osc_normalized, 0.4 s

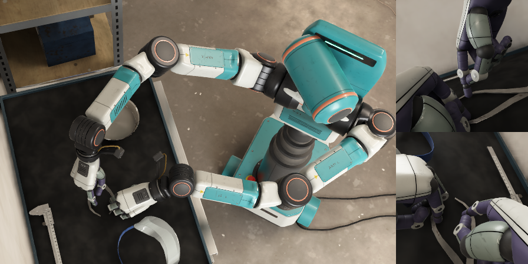R 606 -441 31, -34 18 -92, 94 1 -35, 0, tips 33 78 94, 29 110 116, 5 29 74, -8 26 69, -19 28 64. L 632 -386 7, 15 -50 -85, -81 43 -40, 0, tips 21 -45 80, 18 -52 120, 6 -37 86, -9 -31 78, -19 -32 70. Camera 1154 -27 1799, -42 -13 -90, -46 88 9

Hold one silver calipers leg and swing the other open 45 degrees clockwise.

[0.032, -0.019, -0.071, 0.000, 0.000, 0.000, 1.00, 0.000, 0.000, 0.000, 0.000, 0.000, 0.000, 0.000, 0.000, 0.000, 0.000, 0.000, 0.000, 0.000, 0.000, 0.000, -0.021, 0.029, -0.033, 0.000, 0.000, 0.000, 1.00, 0.000, 0.000, 0.000, 0.001, 0.014, -0.003, 0.000, 0.000, 0.000, 0.000, 0.000, 0.000, 0.000, 0.000, 0.000]
